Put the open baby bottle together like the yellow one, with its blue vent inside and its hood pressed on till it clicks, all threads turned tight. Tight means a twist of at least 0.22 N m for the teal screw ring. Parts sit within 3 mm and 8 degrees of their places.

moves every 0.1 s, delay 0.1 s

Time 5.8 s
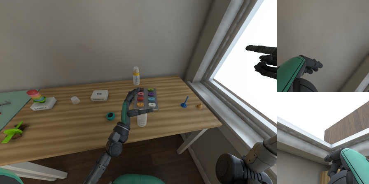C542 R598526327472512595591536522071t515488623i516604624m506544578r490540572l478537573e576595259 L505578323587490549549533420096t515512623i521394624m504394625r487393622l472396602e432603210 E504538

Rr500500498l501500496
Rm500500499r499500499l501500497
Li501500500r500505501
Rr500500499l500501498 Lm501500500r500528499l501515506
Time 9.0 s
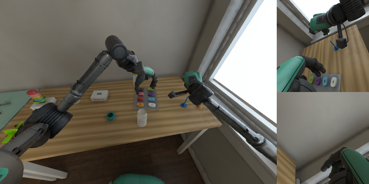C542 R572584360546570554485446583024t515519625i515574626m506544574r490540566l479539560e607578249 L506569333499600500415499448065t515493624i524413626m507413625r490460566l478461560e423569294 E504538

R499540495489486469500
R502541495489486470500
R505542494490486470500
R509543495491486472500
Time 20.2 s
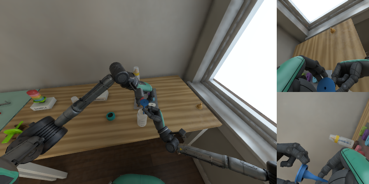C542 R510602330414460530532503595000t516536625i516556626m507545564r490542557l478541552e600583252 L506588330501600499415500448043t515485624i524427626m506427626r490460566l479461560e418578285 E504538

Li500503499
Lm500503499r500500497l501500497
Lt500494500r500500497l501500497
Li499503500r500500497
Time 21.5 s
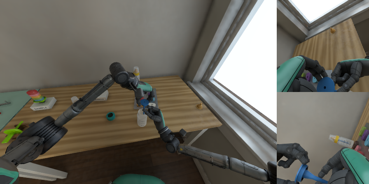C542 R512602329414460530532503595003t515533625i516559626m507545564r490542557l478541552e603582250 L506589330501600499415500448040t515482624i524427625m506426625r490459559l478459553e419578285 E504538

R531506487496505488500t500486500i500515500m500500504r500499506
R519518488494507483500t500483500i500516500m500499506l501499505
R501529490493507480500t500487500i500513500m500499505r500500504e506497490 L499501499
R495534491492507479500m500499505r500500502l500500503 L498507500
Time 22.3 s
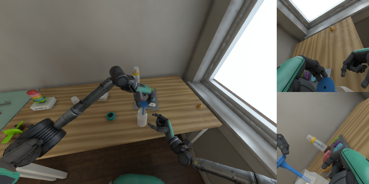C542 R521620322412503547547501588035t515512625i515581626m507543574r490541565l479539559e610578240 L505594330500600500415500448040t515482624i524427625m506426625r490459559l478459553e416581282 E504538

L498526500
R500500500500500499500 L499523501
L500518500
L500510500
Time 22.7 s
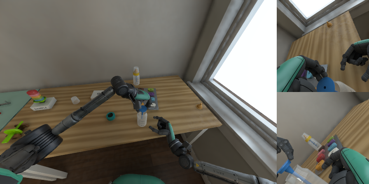C542 R522623321412507548548500588035t515512625i515581626m507543574r490540566l479539560e611578240 L504604331500600500415500448040t515482624i524427625m506426625r490459559l478459553e415583279 E504538

hold
hold
hold
R500500500 L499502499500500498500
L498505498500500497500
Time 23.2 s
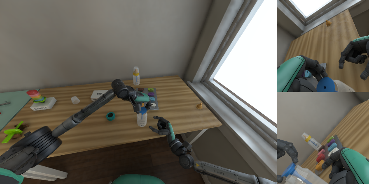C542 R522623321412507548548500588035t515512625i515581626m507543574r490540566l479539560e611578240 L504606331500600500415500448040t515482624i524427625m506426625r490459559l478459553e414584278 E504538

L498508498
L499507499500500499500
L500504500
hold
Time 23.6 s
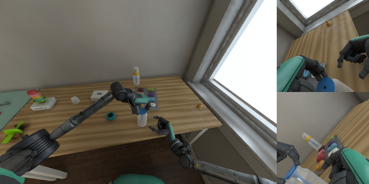C542 R522623321412507548548500588035t515512625i515581626m507543574r490540566l479539560e611578240 L504609330503600500415502448040t515482624i524427625m506426625r490459559l478459553e413585276 E504538

hold
Ri500502500m500500501 L500501500t499494500
Rt500494501i502508501m499501512
Rt500486501i505516501m498510532
Rt500480499i506517499m499539546
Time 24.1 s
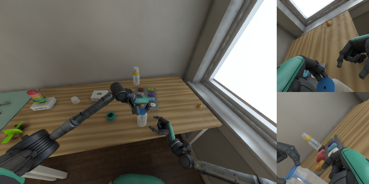C542 R522623321412507548548500588041t515509625i516586627m506543581r490540566l479539560e611578240 L504609330503600500415502448040t515482625i524427625m506426625r490459559l478459553e413585276 E504538

Rt500482497i506516497m500559537
Ri504509498m502545519
Rm502529503
Rt500498500
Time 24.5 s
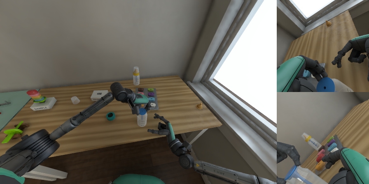C542 R522623321412507548548500588096t515489623i523604625m506598626r490540566l479539560e611578240 L504609330503600500415502448040t515482625i524427625m506426625r490459559l478459553e413585276 E504538

hold
hold
Rm500501500
hold
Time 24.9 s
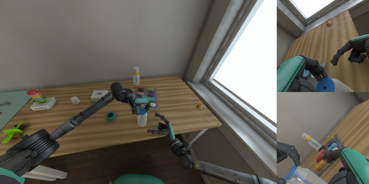C542 R522623321412507548548500588096t515488623i523606624m507606625r490540566l479539560e611578240 L504609330503600500415502448040t515482625i524427625m506426625r490459559l478459553e413585276 E504538

hold
Lt501494499m500502500
hold
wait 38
R512494509499505505500t500506501i500496501m500498500 Lt501495499i500502500
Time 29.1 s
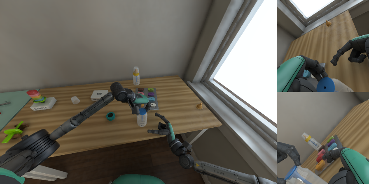C542 R522623321412507548548500588096t515488623i523606624m507606625r490540566l479539560e611578240 L504609330503600500415502448040t515482625i524427625m506426625r490459559l478459553e413585276 E504538

R524488518498510511500t500512501i500489501m500493500 L500501500500501500500t500498500i500501500m500501500
R534483524498515516500t500516501i500485501m500488500 Lt500501500i500499500m500499500
R535482526498517519500t500513500i500487500m500488500 Lt500501500
R536482527497519521500t500513500i500488500m500488500 L500500500t500502500i500498500m500498500
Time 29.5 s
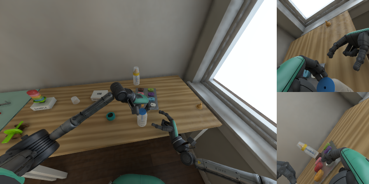C542 R534616329422492562561513578074t515503624i523591625m507595625r490540566l479539560e611577239 L504609330503600500414502448043t515484625i524426626m506425625r490459559l478459553e413585276 E504538

R535482526497520523500t500507500i500495500m500488500 L500498500499499499500t500502500i500497500m500497500
R534482525498520524500t500506500i500495500m500490500 L499489500498498497500t500504500i500495500m500495500
R533483525499520525500i500496500m500495500e494505506 L498480501496496494500t500509500i500490500m500490500r500501503l500501502
R532483524499520526500i500499500m499500500 L492475502492492486500t500513500i500486500m500486500r500502503l500502503
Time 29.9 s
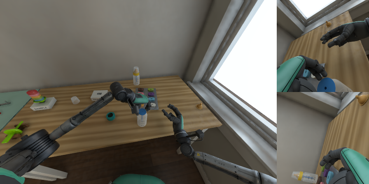C542 R547609339444474579571533562057t515511624i523584625m507583625r490540566l479539560e610578240 L504606330505600498415503447050t515487625i524422626m506421625r490459559l478459553e413584276 E504538

R530483524500519527500t500507500i500497500m500498500r500500498l500500498 L487479502487487479500t500513500i500486500m500486500r500502503l500501502
R529484523500519528500t500501500i500499500m500499500r500501500l501500500 L479492503484485474500r500500502l500500502
R528484523500519529500t500505500i500496500m500496500r500500499l500500499 L475504503483484472500r500500502l501500502e482515460
R528484522500519529500t500497500i501500500m500499500r500500501l500500501 L473512503482484471500r500500502
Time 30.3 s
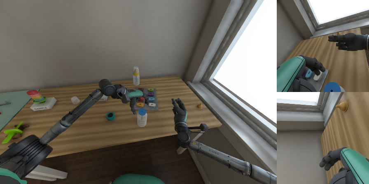C542 R561602349479459589567560543051t515515624i523581625m506582625r490540565l479539559e606582243 L499600331535592484429515432079t515500625i524407626m506406625r490460563l478460556e406588265 E504538

R527484522501519529500 L475513502482484471500r500500502l501500502
R527484522502518529500i500501500m500501500r500500501 L475512502482484471500
R527485522502518530500 L475511501482483472500r500499502l500500502
R528484522502518530500 L474510501482483472500
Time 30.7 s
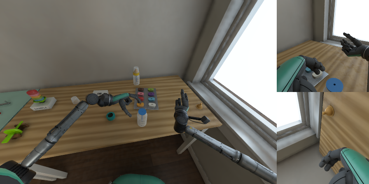C542 R574596357519457588547583530053t515513624i524581625m506581625r490540566l478539560e601585248 L490603331572565477454520413080t515501625i524406626m506406625r490460565l479461559e403593248 E504538

R528484521502517531500 L474508501483484472500
R528484521502517531500 L473506501484485473500
R528484521502517531500 L474505500484485474500
R529484522503517531500 L476503500486487478500
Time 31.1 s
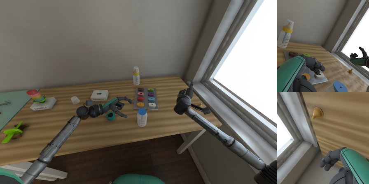C542 R587590365556470577515595526053t515513624i523581625m506581625r490540566l478539560e595586255 L480605332595529485481510402080t515501625i524406626m506406625r490460566l478461560e408598234 E504538

R530485521503516531500 L481501499489490482500
R531486520503516531500 L488499500494495490500
R533487519503516531500 L496500500498498496500
R535489518503516531500
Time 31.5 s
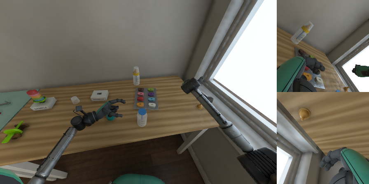C542 R600585373579497561480593531053t515513624i523581625m506581625r490540566l478539560e589584265 L474604332600507494494500400080t515501625i524406626m506406625r490460566l478461560e411599228 E504538

R536493516503515531500
R535501509503514531500
R533510502503514531500
R524520492503514531500
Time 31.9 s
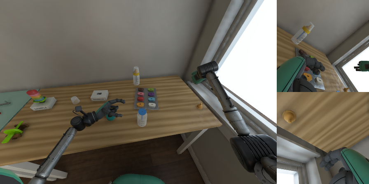C542 R614585377584531544450576543053t515513624i523581625m506581625r490540566l478539560e588579272 L474604332600507495495500400080t515501625i524406626m506406625r490460566l478461560e411599228 E504538

R513528484503514531500
R502533478503514531500
R497534477503513531500
R493535477503513531500
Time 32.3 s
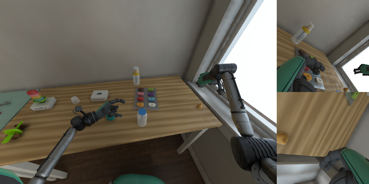C542 R618598370571563531433547557053t515513624i523581625m506581625r490540566l478539560e587583267 L474604332600507494494500400080t515501625i524406626m506406625r490460566l478461560e411599228 E504538

R492537477503512530500
R492538479502511529500
R494539481502510527500
R496536488502508522500e488512490
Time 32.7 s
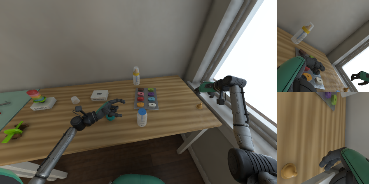C542 R614613362544586525430515570053t515513624i523581625m506581625r490540566l478539560e583591260 L474604332600507494494500400080t515501625i524406626m506406625r490460566l478461560e411599228 E504538

R499530493501506517500
R500517498501503510500
hold
hold
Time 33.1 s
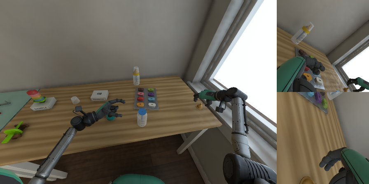C542 R613624359527593525434499575053t515513624i523581625m506581625r490540566l478539560e581593259 L474604332600507494494500400080t515501625i524406626m506406625r490460566l478461560e411599228 E504538

R500499500
hold
R503503501t500501500m500499500
R507510501500500499500t500505500i500498500m500498500r500500499l501500499
R510517503t500503500r500500501l501500500
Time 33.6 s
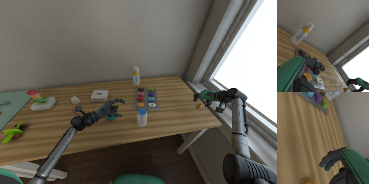C542 R614625359527593525434500575053t515513624i523581625m506581625r490540566l478539560e581592259 L474604332600507494494500400080t515501625i524406626m506406625r490460566l478461560e411599228 E504538

R509522504i500499500r500500501
R507521505t500506500i500497500m500496500r500500499l500500499
R505519504t500501500i500499500m500499500r499500500l500500501
R504511503t500505500i500497500m500497500r500500499l500500499
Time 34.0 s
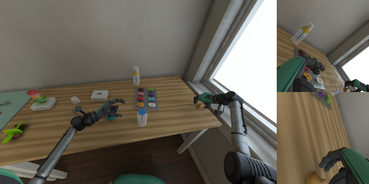C542 R617633361528593524434500575045t515518624i523578625m506578625r490540566l479539559e582591261 L474604332600507494494500400080t515501625i524406626m506406625r490460566l478461560e411599228 E504538

R502505501t500498500i500499500m500499500r500500501l500500501
hold
R500500500
hold
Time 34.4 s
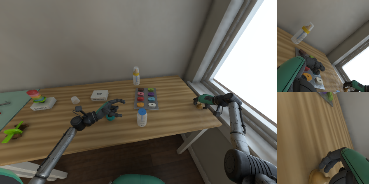C542 R618635361528593525434500575045t515517624i523577625m506576625r490540566l479539560e582591261 L474604332600507494494500400080t515501625i524406626m506406625r490460566l478461560e411599228 E504538

Rt500503500i500497500m500497500
Rt500505500i500495500m500495500
Ri500495500m500495500
Rt500504500i500495500m500495500
Rt500504500i500495500m500495500
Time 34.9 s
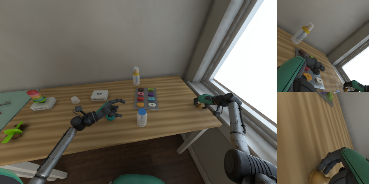C542 R618635361528593525434500575034t515522624i523571625m506571625r490540566l479539560e582590261 L474604332600507494494500400080t515501625i524406626m506406625r490460566l478461560e411599228 E504538

Rt500504500i500495500m500495500
Rt500504500i500495500m500495500
Rt500501500i500495500m500495500
Rt500503499i500499499m500499499r500500499
Rt500508498i500498499m500498498r500500497l500500498
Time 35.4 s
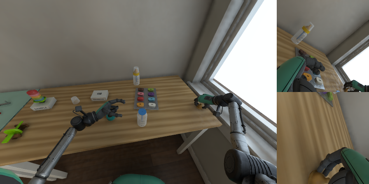C542 R618635361528593525434500575027t515524625i524566626m506566626r490540566l479539560e582590261 L474604332600507494494500400080t515501625i524406626m506406625r490460566l478461560e411599228 E504538

R500498500t501511498i500498499l501500497
R499488500500499500500i499496499m500496499r500500497
R496477499500497500500t501508498r500500497l501501497
R486466495500494500500i499495499m500495499r500500497
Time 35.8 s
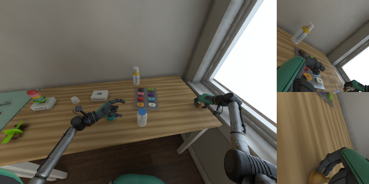C542 R618632361528593525433500574025t515527624i524567625m506567625r490540563l479539557e583590261 L474604332600507494494500400080t515501625i524406626m506406625r490460566l478461560e411599228 E504538

R473461491500491500500r500500497l500500498
R462462488499489500500r500500497l500500498
R455467486499488500500e488509493
R452472485500487501500t500508499r500501497l500501498
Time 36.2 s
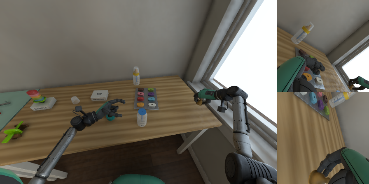C542 R606618358525593528424501565024t516526624i523566625m506565625r490540559l479540554e581593258 L474604332600507494494500400080t515501625i524406626m506406625r490460566l478461560e411599228 E504538

R450474485500487501500
R449476484500486501500
R448478484499485500500m500496499r500501499l500501498
R448479484499485500500
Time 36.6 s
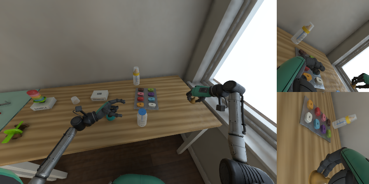C542 R586608352519593532414500550024t516527624i523566625m506565625r490541557l478541552e576596256 L474605332600507494494500400080t515501625i524406626m506406625r490460566l478461560e411599228 E504538

R448480484500485501500
R448482484500484501500r499501499e497502499
R447483484500484501500e499500501
R447484484499484500500e495500504
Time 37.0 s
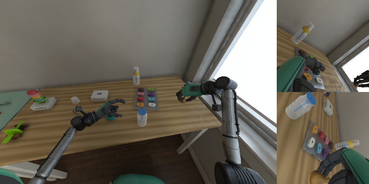C542 R565601346512593535405501531023t516527624i523565625m507565625r490542556l478542551e575597255 L474604332600507494494500400080t515501625i524406626m506406625r490460566l478461560e411599228 E504538

R446484484500485501500t499509498i500495499m500495498r500501500e496499505
R446486484500485501500e499497506
R447487484500485501500
R446489484500485500500e496496509
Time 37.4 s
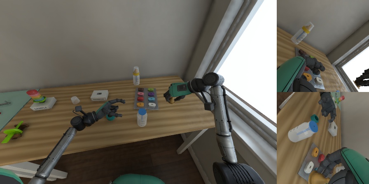C542 R543595340505593537401501511023t515527624i524565625m507565625r490543556l478542551e573597257 L474604332600507494494500400080t515501625i524406626m506406625r490460566l478461560e411599228 E504538

R446491484500486500500e497496510
R446494483500487501500e494496510
R446498484500488501500e495496510
R450506485500489501500t502509498i499497499m499496499e494498506
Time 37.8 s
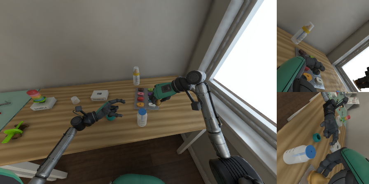C542 R521592334498593537400501492023t514527624i524564625m507565625r490543556l478542551e571595261 L474604332600507494494500400080t515501625i524406626m506406625r490460566l478461560e411599228 E504538

R458513487500491500500e498498503
R473520491500494501500e505499499
R488521496500496501500
R498515499
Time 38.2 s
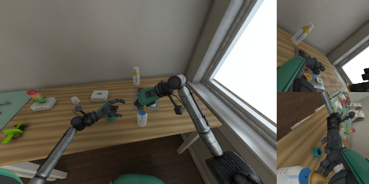C542 R507598329494593536402501481022t516527624i523565625m506565625r490543556l478542551e572595261 L474605332600507494494500400080t515501625i524406626m506406625r490460566l478461560e412599228 E504538

hold
R500501500
hold
hold
